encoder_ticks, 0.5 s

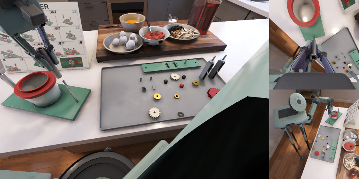R joints -55 116 52 105 52 115 94, 577 -40 218, 0 0 -100, 32 -95 0, 15. Torso joints 611. Base. Head -40 50. Camera 215 -49 421, 49 -41 -77, -64 -76 0
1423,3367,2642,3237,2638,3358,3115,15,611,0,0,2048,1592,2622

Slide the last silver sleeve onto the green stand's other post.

1419,3357,2648,3279,2638,3341,3091,0,611,0,0,2048,1592,2622
